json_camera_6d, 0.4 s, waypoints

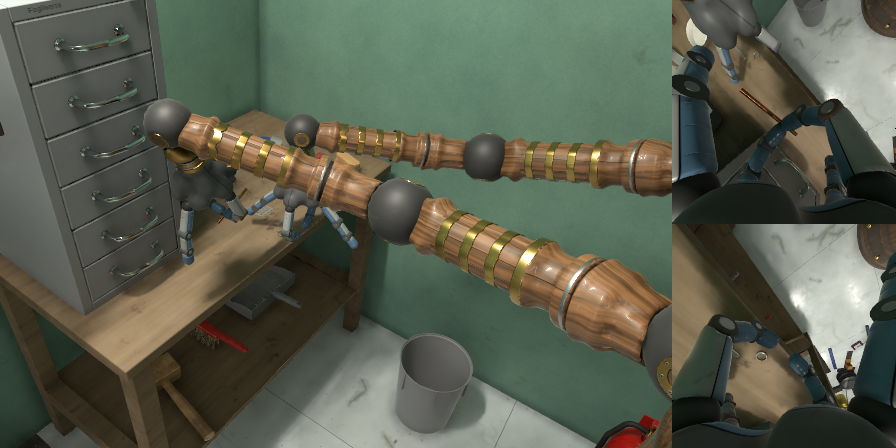R -90 21 1339, -6 80 59, -41 52 -75, 29, tips 0 -24 163, 146 0 158, 0 24 163, -146 0 158. L -234 -21 1116, 16 52 84, 82 39 -41, 0, tips 0 9 162, 122 0 174, 0 -9 163, -122 0 174. Camera 860, 8 -79 -60
{"right": {"position": [-0.090, 0.021, 1.339], "rotation": [0.911, 0.284, -0.299, -0.408, 0.524, -0.748], "gripper": 0.029, "thumb": [0.000, -0.024, 0.163], "index": [0.146, 0.000, 0.158], "middle": [0.000, 0.024, 0.163], "ring": [-0.146, 0.000, 0.158]}, "left": {"position": [-0.234, -0.021, 1.116], "rotation": [0.543, -0.755, 0.367, 0.824, 0.394, -0.408], "gripper": 0.000, "thumb": [0.000, 0.009, 0.162], "index": [0.122, 0.000, 0.174], "middle": [0.000, -0.009, 0.163], "ring": [-0.122, 0.000, 0.174]}}

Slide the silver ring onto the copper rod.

{"right": {"position": [-0.139, 0.006, 1.355], "rotation": [0.907, 0.329, -0.263, -0.407, 0.525, -0.747], "gripper": 0.029, "thumb": [0.000, -0.024, 0.163], "index": [0.146, 0.000, 0.158], "middle": [0.000, 0.024, 0.164], "ring": [-0.146, 0.000, 0.157]}, "left": {"position": [-0.234, -0.021, 1.117], "rotation": [0.543, -0.755, 0.366, 0.823, 0.394, -0.408], "gripper": 0.000, "thumb": [0.000, 0.007, 0.160], "index": [0.121, 0.000, 0.174], "middle": [0.000, -0.005, 0.160], "ring": [-0.122, 0.000, 0.174]}}
